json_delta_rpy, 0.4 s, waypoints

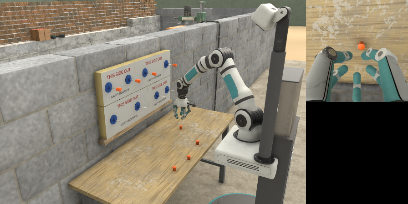R 586 -265 101, 11 -9 -99, 83 56 4, 42, tips 0 -29 146, 27 -9 146, 17 24 146, -17 23 147, -27 -9 146. Base. Camera -205 1345 882, 50 -79 -35, -85 -53 -2

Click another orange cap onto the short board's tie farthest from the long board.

{"arm": {"position": {"x": -7.0, "y": 7.4, "z": -30.0}, "rotation": {"roll": 5.0, "pitch": 5.9, "yaw": 2.0}, "thumb": {"thumb_x": 0.0, "thumb_y": -0.1, "thumb_z": 0.0}, "index": {"index_x": 0.6, "index_y": 0.0, "index_z": -0.2}, "middle": {"middle_x": 0.1, "middle_y": 0.1, "middle_z": 0.0}, "ring": {"ring_x": -0.5, "ring_y": 0.1, "ring_z": -0.1}, "little": {"little_x": -0.4, "little_y": 0.3, "little_z": 0.3}}, "base": {"forward": 0.8, "left": -0.2, "turn_left": 0.1}}
